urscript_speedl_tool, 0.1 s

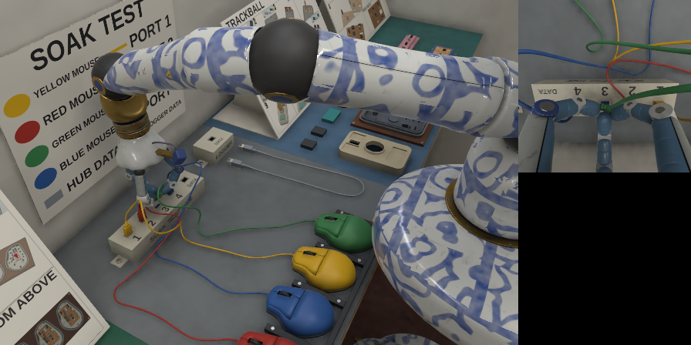R -197 613 653, 12 99 -5, -86 8 -50, 6, tips 0 -15 133, 8 11 132, -3 2 127. Base. Camera 675, 0 65 76, 100 0 0

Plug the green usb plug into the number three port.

speedl(in_tool([0.000, 0.000, 0.000, 0.00, 0.00, 0.00]), a=5)
rq_move(255)
set_thumb([0.000, 0.000, 0.000])
set_index([0.000, 0.000, 0.000])
set_middle([0.000, 0.000, 0.000])
set_base([0.000, 0.000, 0.00])
